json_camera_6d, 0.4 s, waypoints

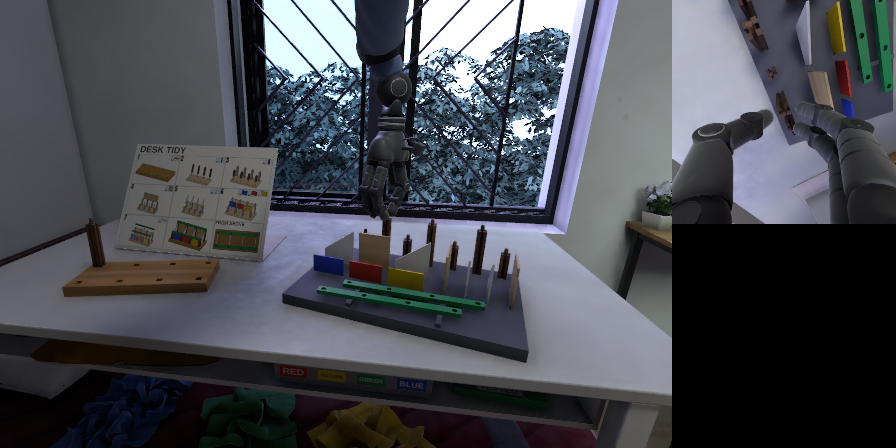R 116 -36 828, -3 97 25, -72 15 -67, 28, tips 0 -26 177, 15 24 178, -15 24 178. Base. Camera 367, 1 -95 -31
{"arm": {"position": [0.116, -0.036, 0.828], "rotation": [0.691, 0.204, -0.694, -0.722, 0.154, -0.674], "gripper": 0.028, "thumb": [0.000, -0.026, 0.177], "index": [0.015, 0.024, 0.178], "middle": [-0.015, 0.024, 0.178]}, "base": [0.000, 0.000, 0.000]}

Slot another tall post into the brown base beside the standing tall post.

{"arm": {"position": [0.116, -0.004, 0.839], "rotation": [0.691, 0.205, -0.693, -0.722, 0.156, -0.674], "gripper": 0.028, "thumb": [0.000, -0.026, 0.177], "index": [0.015, 0.024, 0.178], "middle": [-0.015, 0.023, 0.178]}, "base": [0.000, 0.000, 0.000]}
